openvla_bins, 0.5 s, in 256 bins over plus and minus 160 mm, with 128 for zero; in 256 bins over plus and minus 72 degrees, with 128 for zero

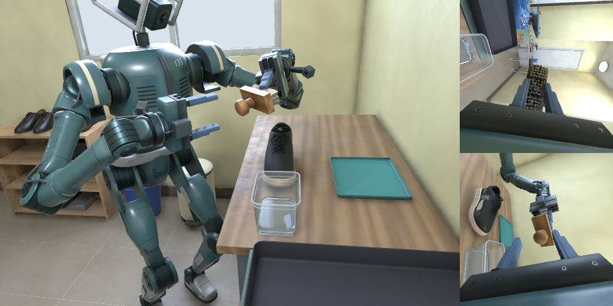R -40 -91 766, 82 -29 48, -4 -88 -47, 62. L 86 -141 797, -29 58 -76, -31 -81 -50, 29. Base. Camera 517, -7 -91 -42

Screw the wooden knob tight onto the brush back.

134 127 116 118 145 105 143 117 125 124 127 124 131 0 128 128 128
